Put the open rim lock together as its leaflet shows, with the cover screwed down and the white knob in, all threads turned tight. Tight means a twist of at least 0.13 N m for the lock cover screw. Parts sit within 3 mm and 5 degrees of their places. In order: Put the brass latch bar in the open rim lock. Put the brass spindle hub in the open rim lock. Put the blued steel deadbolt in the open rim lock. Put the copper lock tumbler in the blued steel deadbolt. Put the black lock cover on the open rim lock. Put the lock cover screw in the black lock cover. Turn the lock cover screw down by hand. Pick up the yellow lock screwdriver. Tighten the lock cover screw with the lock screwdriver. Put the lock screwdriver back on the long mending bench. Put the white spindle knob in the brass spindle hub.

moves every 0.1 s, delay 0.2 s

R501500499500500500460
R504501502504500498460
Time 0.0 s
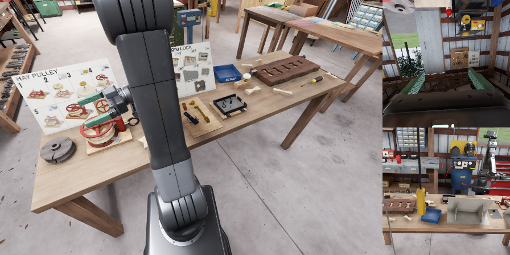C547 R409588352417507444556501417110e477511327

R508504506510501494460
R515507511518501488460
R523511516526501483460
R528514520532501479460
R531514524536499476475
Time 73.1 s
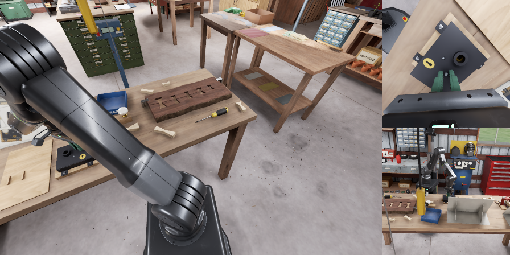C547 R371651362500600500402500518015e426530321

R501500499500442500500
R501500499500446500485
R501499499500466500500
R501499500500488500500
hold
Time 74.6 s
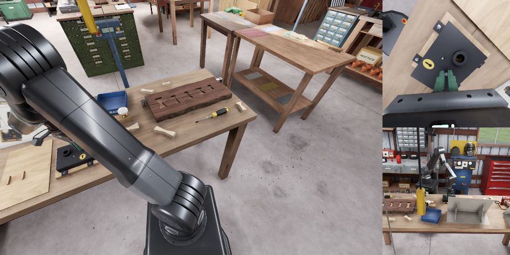C547 R371652362501600500410500544008e426530321

R501499499500558500500
R501499499500559501500
R501499499500559501500
R501499499500558501500
R501499499500558501500
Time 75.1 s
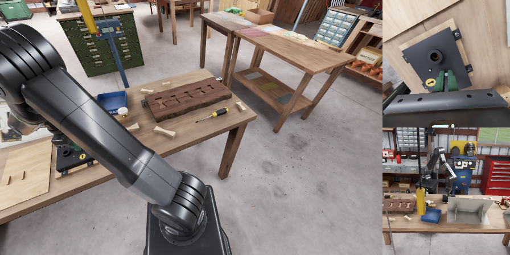C547 R371652362500600501498499600008e426530320

R501499499500558501500
R501499499500559500500
R501499499500559500500
R501499499500558501500
R501499499500558501500
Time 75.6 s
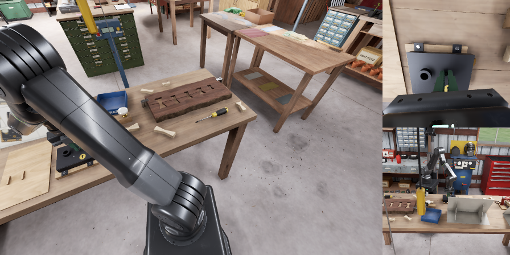C547 R371652362501600501588499547008e426530320

R501499499500559501500
R501499499500559501500
R501499499500558501500
R501499499500558501500
R501499500500558501500
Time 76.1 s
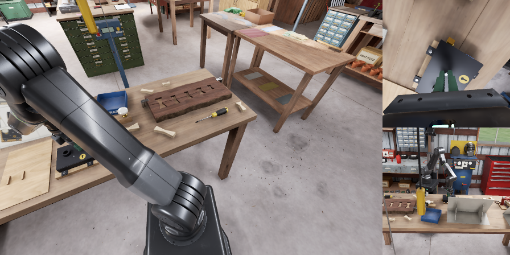C547 R371652362501600501582500443008e426531321

R501499500500559500500
R501499499500555500510
R501499499501534500507
hold
R501499499500502500500
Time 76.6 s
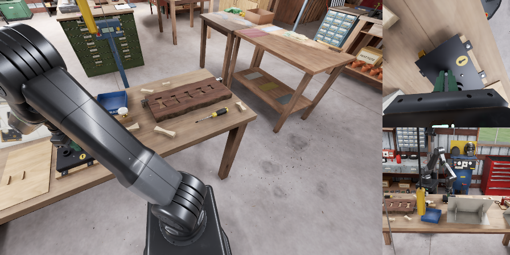C547 R371652362500600500493500400008e426531321

R501499500
hold
hold
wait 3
R501499500500475500500
R501499500500451500500
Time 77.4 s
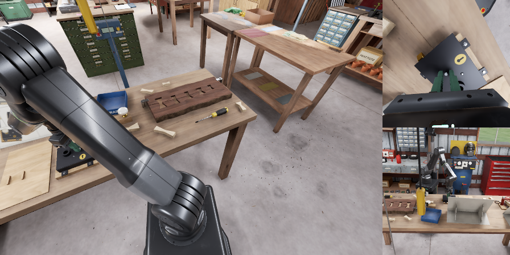C547 R371652362501600500488501401014e426531321

R501499499500442500500
R501499499500442500500
R501499500500442500500
R501499500500442500500
R501500500500441499500
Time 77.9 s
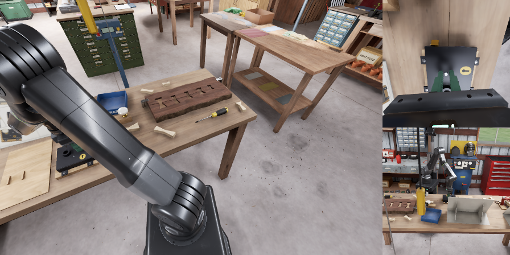C547 R371652362500600501563500422014e426530321

R501500499500441499500
R501499499499442500500
R501499500499442500500
R501499500500442500500
R501499499500442500500
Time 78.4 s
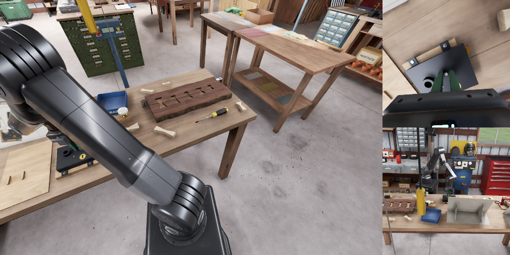C547 R371652362500600500598500521014e426530321

R501499499500442499500
R501499500500441499500
R501500500500441500500
R501499500500442500500
R501499499500442500500
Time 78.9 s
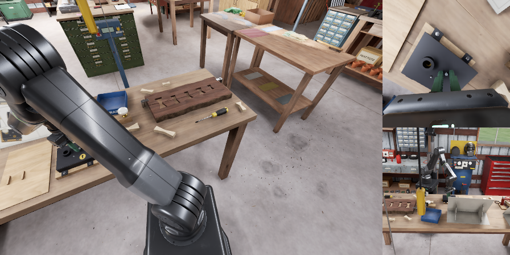C547 R371652362501600500525499597014e426531321

R501499499500442500500
R501499500500442500500
R501499500500442500500
R501500500500441500500
R501500499500441500500
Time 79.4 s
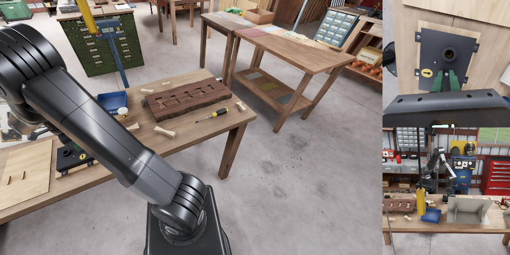C547 R371652362500600500426500567014e426530321

R501499499500442500500
R501499499500442500500
R501499500500442500500
R501499500500446500485
R501499500500466500500
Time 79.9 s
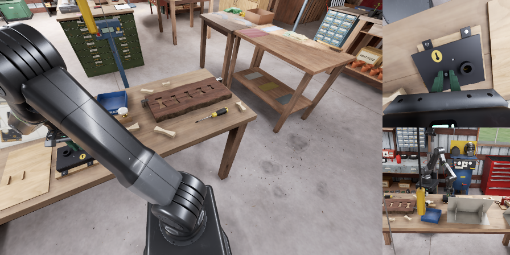C547 R371652362500600500407500464014e426530321

R501499500500488500500
hold
hold
hold
R501499499500504500500
R501499499500524500500
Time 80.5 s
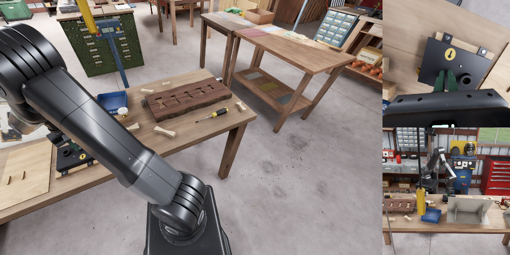C547 R371652362500600500437500422008e426530321

R501499499501546500500
R501499499501556500500
R501499499500558501500
R501499500500559501500
R501499500500559500500
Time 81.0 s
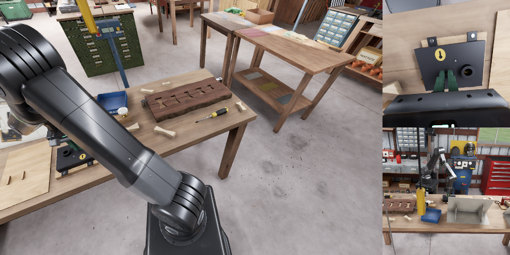C547 R371652362501600501405501468007e426530320

R501499500500558500500
R501499499500558501500
R501499499501558501500
R501499499500559500500
R501499499500559500500
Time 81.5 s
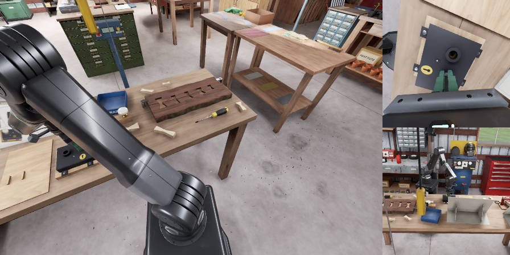C547 R371652362500600500429500570007e426530321

R501499499500558500500
R501499499500558501500
R501499499500559501500
R501499499500559501500
R501499499500558500500
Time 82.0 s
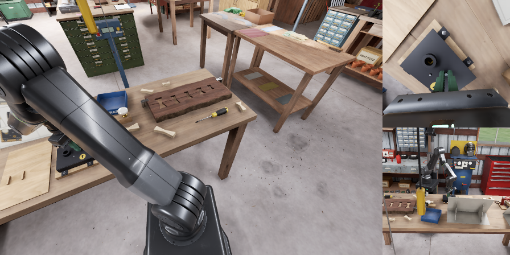C547 R371652362500600501530499595007e426530320

R501499499500558500500
R501499499500558501500
R501499499500559501500
R501499499500559501500
R501499499500558501500
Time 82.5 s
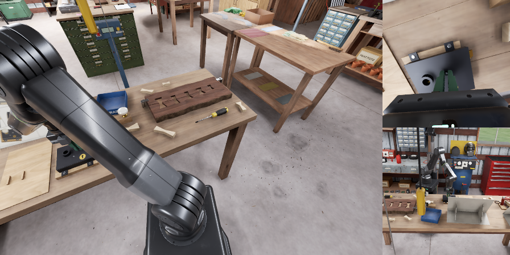C547 R371652362501600501599499516007e426531321

R501500499500558501500
R501499499500559501500
R501499499500559500500
R501499499500558500500
R501499499501554500510
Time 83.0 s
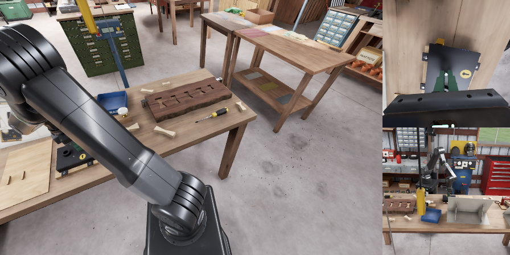C547 R371652362500600500559500419007e426530321

R501499499501534501507
R501499499500512501500
hold
R501499499500500500500
hold
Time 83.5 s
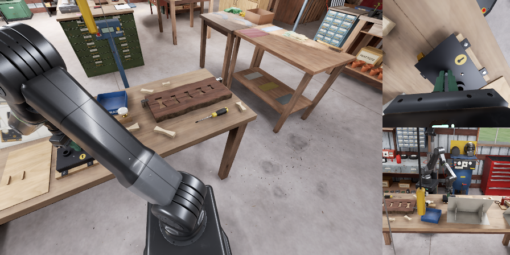C547 R371652362500600501489501401011e426530321

hold
hold
R501500500500475500500
R501500500500451500500
R501499500500443500500
R501499500500442499500
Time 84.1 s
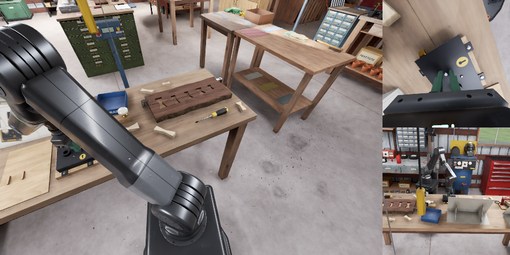C547 R371652362500600501514501401014e426530321

R501499500500442499500
R500499499500442500500
R501499499500441500500
R501499500500441500500
R501499500499442499500
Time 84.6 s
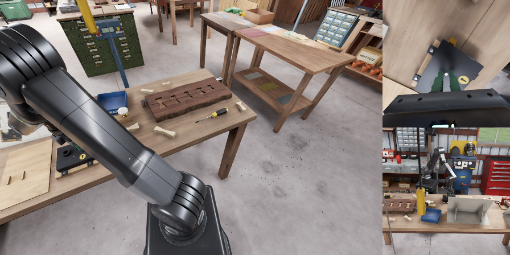C547 R371652362500600501594500467014e426530321

R501499500500442499500
R501500499500442500500
R501500499500442500500
R501499500500442500500
R501499500500441499500
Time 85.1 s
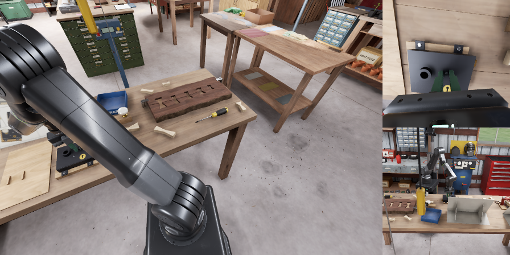C547 R371652362500600501572499569014e426530321

R501499500500441499500
R501499499500442500500
R501499499500442500500
R501499500500442500500
R501499500500442499500
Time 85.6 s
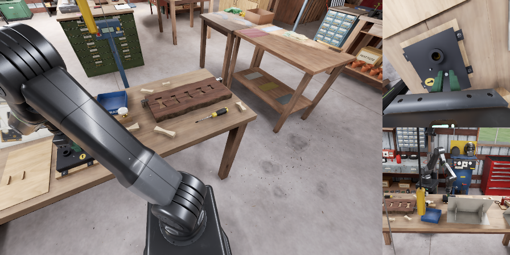C547 R371652362500600501471499596014e426530321

R501500500500442499500
R501500499500442500500
R501499499500442500500
R501499500500441500500
R501499500500441500500
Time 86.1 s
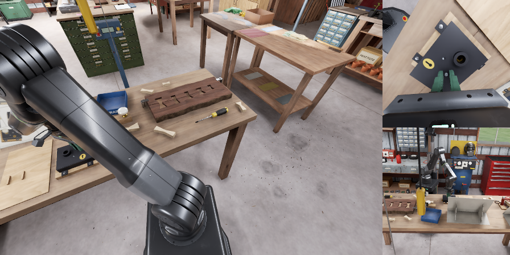C547 R371652362500600501402500518014e426531321

R501499500500442500500
R501499499500446500485
R501499499500466500500
R501499500500488500500
hold
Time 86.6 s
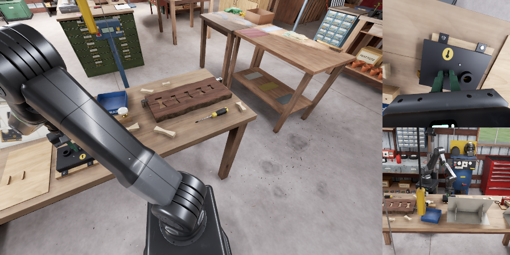C547 R371652362500600501434501425014e426530321

hold
hold
R500499500500504500500
R500499500500525500500
R500499500500547501500
R501499500501556501500
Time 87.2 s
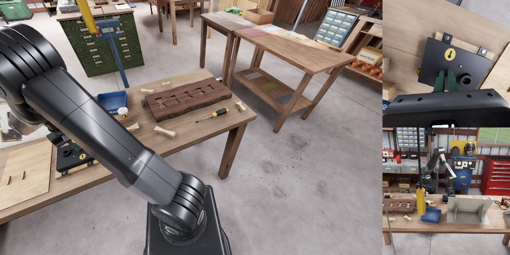C547 R371652362501600501436501423008e426531321

R501499500501558500500
R501499500500559500500
R501499500500559501500
R501499500500559501500
R501499500500558500500
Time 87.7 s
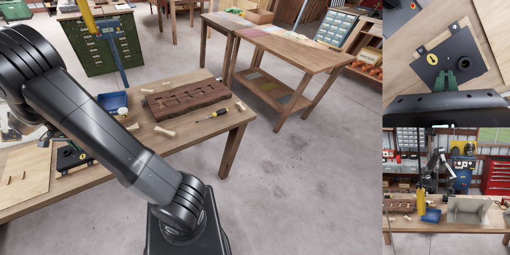C547 R371652362501600500401501512008e426531321

R501499499500558500500
R501499499501558500500
R501499499501559500500
R501499499500559501500
R501499499500558501500
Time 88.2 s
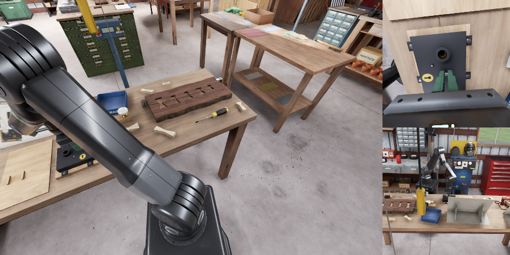C547 R371652362500600501466499594007e426531321

R501499499500558501500
R501499499500559500500
R501499499500559500500
R501499499500558501500
R501499499500558501500
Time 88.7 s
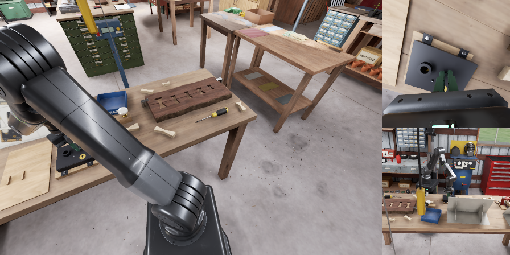C547 R371652362501600501568499573007e426531321

R501499499500558501500
R501499499500559501500
R501499499500559501500
R501499499500558501500
R501499499500558500500
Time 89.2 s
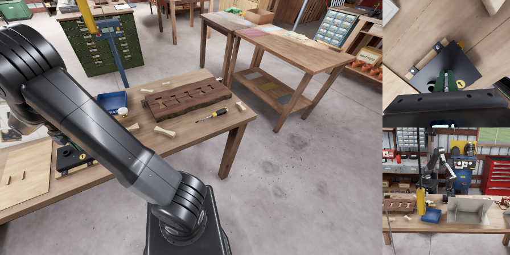C547 R371652362500600501596500472007e426531321

R501499499500559500500
R501499499500559501500
R501499499501554501510
R501499499500534500507
R501499499500512500500
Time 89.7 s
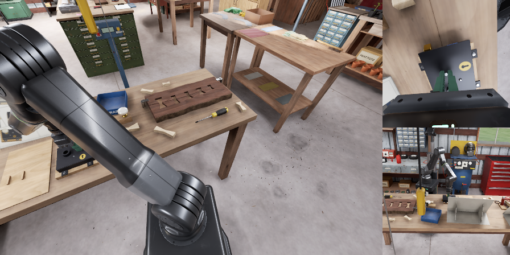C547 R371652362500600500519500402007e426531321

hold
hold
hold
hold
hold
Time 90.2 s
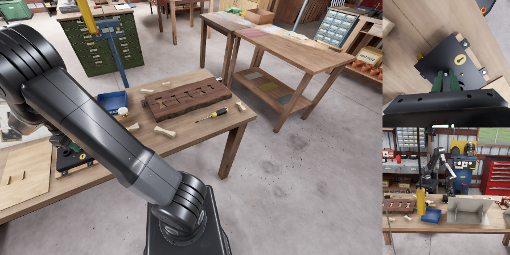C547 R371652362500600501489501401014e426531321

R501500500500476500500
R501500500500451500500
R501499500500442500500
R501499500500442500500
R501499499500442499500
R501499499500442499500
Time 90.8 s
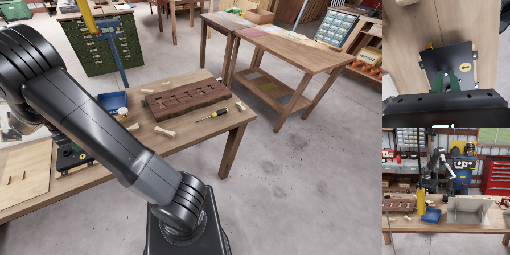C547 R371652362500600501545501411014e426531321

R501499499500442500500
R501499500499442500500
R501499500500442499500
R501500500500441499500
R501500499500441500500
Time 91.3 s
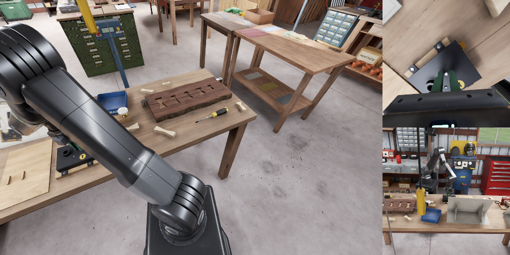C547 R371652362500600501600500499014e426531321

R501499500500442500500
R501499500500442500500
R501499500500442499500
R501499499500442499500
R501499499500442500500
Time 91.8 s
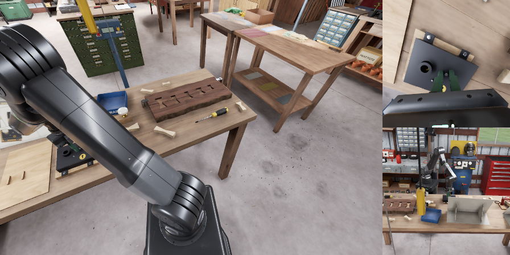C547 R371652362500600501546499589014e426531321

R501499500500441500500
R501499500500441499500
R501499499500442499500
R501499499500442500500
R501499500500442500500
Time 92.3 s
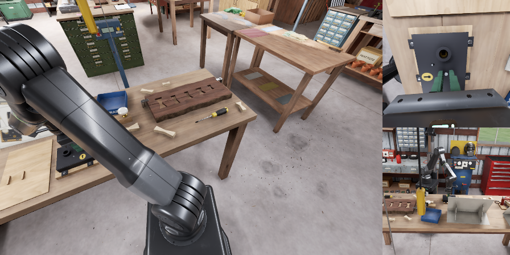C547 R371652362501600501442500581014e426531321

R501500500500442500500
R501500500500442500500
R501499500500442500500
R501499499500441499500
R501499499500445499485
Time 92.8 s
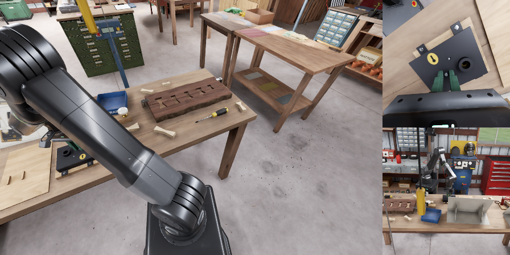C547 R371652362500600501401500486014e426531321

R501499500500466500500
R501499500
hold
R501499499500504500500
R501499499500524500500
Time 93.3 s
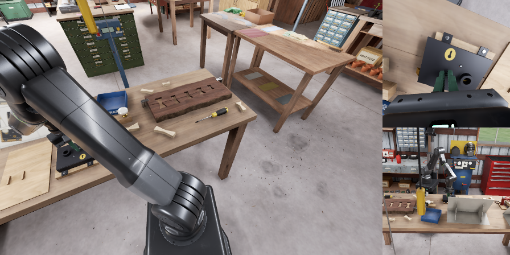C547 R371652362500600501437501422008e426531321

R501499499500546501500
R501499499500557501500
R501499500500558500500
R501499500500558500500
R501499500500559501500
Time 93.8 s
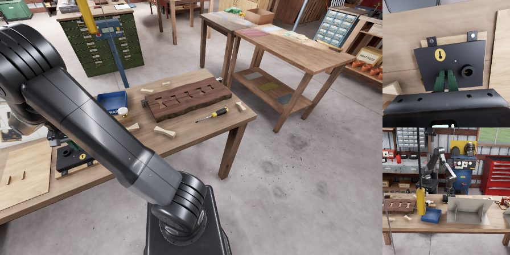C547 R371652362500600501405500469008e426530321

R501499499500559501500
R501499499500558500500
R501499499500558500500
R501499499500558500500
R501499499500559500500
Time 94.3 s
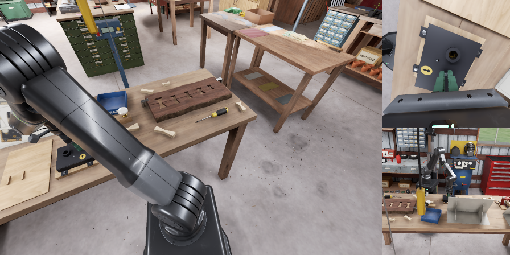C547 R371652362500600501429500571008e426531321

R501499499500559500500
R501499499500558501500
R501499499501558501500
R501499499500559500500
R501499499500559500500
